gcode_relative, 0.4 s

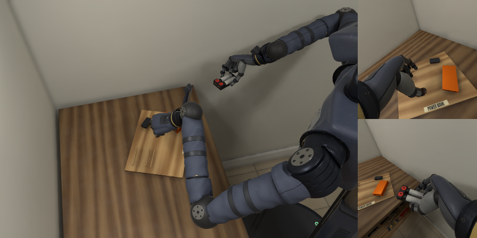R 492 -180 158, 20 55 -81, 94 -34 0, 25, tips 16 19 124, 15 73 125, 6 45 63, -11 43 56, -22 42 51. L 592 129 112, 12 -25 -96, -90 -44 0, 41, tips 15 -8 125, 15 -85 125, 6 -44 74, -10 -40 66, -22 -39 60. Base. Camera 99 791 1192, 34 -53 -78, -85 -53 -1

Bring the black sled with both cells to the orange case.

T1 G91 G1 X0.0 Y0.0 Z0.0 A0.0 B0.0 C0.0 S9.7
T2 G91 G1 X4.1 Y-26.0 Z-7.2 A-3.3 B-2.1 C16.1 S40.7
